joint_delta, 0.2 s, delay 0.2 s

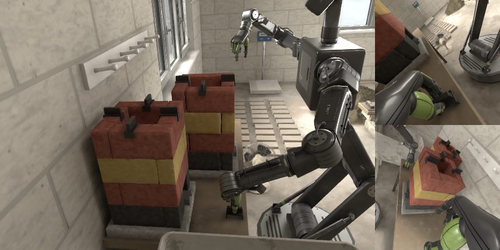R joints 85 83 -51 117 116 -85 -14, 355 -300 463, 0 0 -100, 58 81 0, 44, tips 15 6 125, 15 87 125, 6 44 74, -10 40 66, -21 39 59. L joints 40 62 -65 68 117 -67 -106, 396 385 43, 1 0 -100, 5 100 0, 8, tips 15 -36 125, 24 -58 126, 6 -59 125, -10 -41 63, -21 -39 57. Torso joints 461. Base. Camera 414 1215 813, 15 -88 -44, -99 -13 -7

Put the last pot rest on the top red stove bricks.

R500501500501501500500501t500499500i500501500m500500500r500500500l500500500 L517536512557497482543492t502485495i499508497m500507497r500500496l501499497 B500500500
